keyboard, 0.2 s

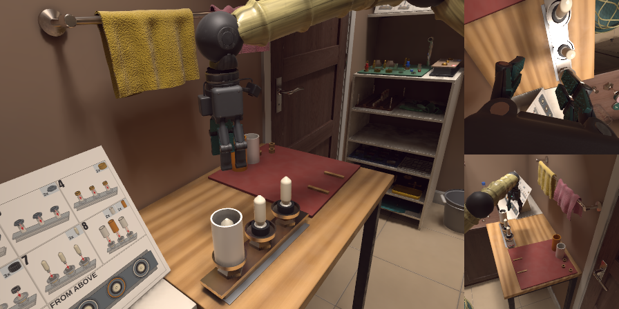R -25 259 583, 0 100 0, 28 0 -96, 70. Camera 1315, -2 41 91, 100 6 0

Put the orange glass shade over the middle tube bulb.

> d2 f5 w47
